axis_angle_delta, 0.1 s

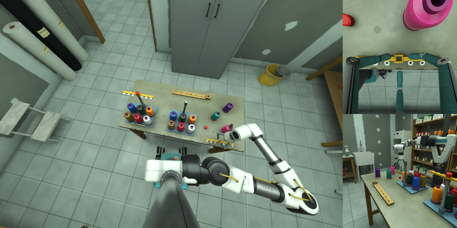R 235 -407 45, 0 0 -100, -63 -78 0, 48, tips 0 -31 200, 26 15 199, -26 15 199. Base. Camera 71 -9 1033, 36 2 -93, 3 -100 -1

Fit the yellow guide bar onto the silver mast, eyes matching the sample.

position: -0.1 0.1 -0.4; gripper: 4.8; thumb: 0.0 0.0 0.0; index: 0.0 0.0 0.0; middle: 0.0 0.0 0.0
base: 0.0 0.0 0.0
